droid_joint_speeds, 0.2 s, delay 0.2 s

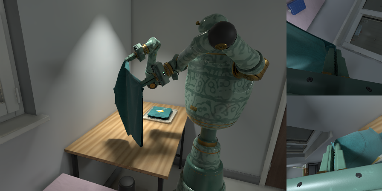R joints 41 27 8 141 131 164 1, 445 -340 572, 87 -10 -47, -46 -49 -74, 4. L joints 120 16 -115 124 70 -95 54, 484 20 498, 88 -10 -46, 46 -5 89, 3. Torso joints 486. Base. Camera 828 802 704, -39 -87 -30, -92 40 2

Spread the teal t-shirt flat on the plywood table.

[0.00, 0.03, -0.02, 0.02, 0.00, 0.03, 0.01, 0.94, 0.01, 0.01, 0.00, 0.02, 0.00, -0.01, 0.01, 1.00, 0.000, 0.016, 0.065, -0.51]
